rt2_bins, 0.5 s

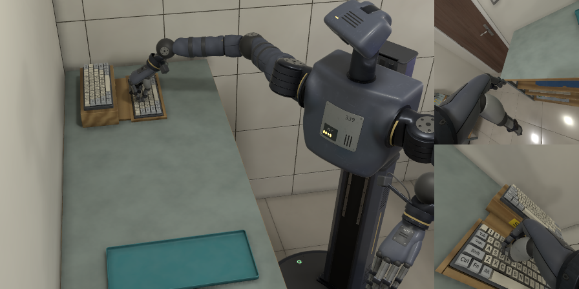R 172 -808 38, 1 -1 -100, 80 -60 1, 0, tips 14 39 124, 17 50 125, 6 43 73, -9 40 64, -22 39 58. L 459 354 223, 0 0 -100, -100 0 0, 96, tips 15 12 123, 21 -106 124, 4 -106 125, -13 -107 122, -28 -104 102. Base. Camera 1396 694 1284, -59 -54 -61, -68 74 1

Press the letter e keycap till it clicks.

0 126 125 142 128 128 128 255 128 128 128 128 128 128 128 128 128 128 128 128 128 128 128 128 128 128 128 128 128 0 128 128 128 128 128 128 128 128 128 128 128 128 128 128 128 128 128 128
